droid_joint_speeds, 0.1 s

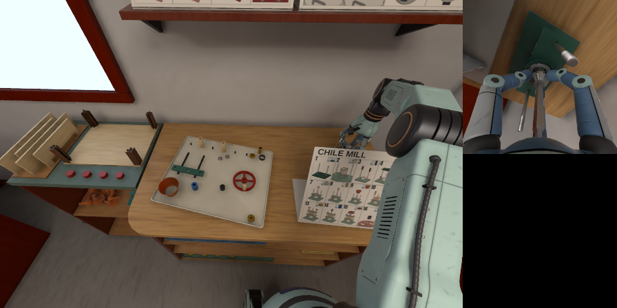R joints 24 53 54 3 70 -26, 596 -266 121, -2 2 -100, 100 2 -2, 28, tips 0 -23 145, 18 10 145, -18 11 145. Torso joints 304. Base. Camera 46 214 701, 63 3 -77, 5 -100 0

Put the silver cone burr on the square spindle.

[0.00, 0.01, -0.01, 0.00, 0.00, 0.00, 0.78, 0.000, 0.000, 0.000, 0.015, 0.005, 0.000, -0.015, 0.005, 0.000, 0.000, 0.000, 0.000, 0.00]
